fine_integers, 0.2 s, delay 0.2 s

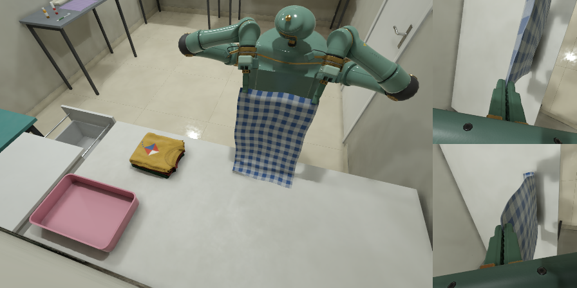R 447 -133 411, 54 14 -83, -84 -1 -54, 2. L 447 127 416, 54 -14 -83, -84 -1 -54, 2. Base. Camera 1157 0 964, -59 -22 -78, -31 95 -3
44721,-13335,41102,-18970,17958,-4177,192,44724,12736,41642,-19064,19731,-7087,188,0,0,0

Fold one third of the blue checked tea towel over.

42032,-13385,43836,-19103,18116,-4029,0,41981,12800,44387,-19189,19864,-6894,47,9,-1,0
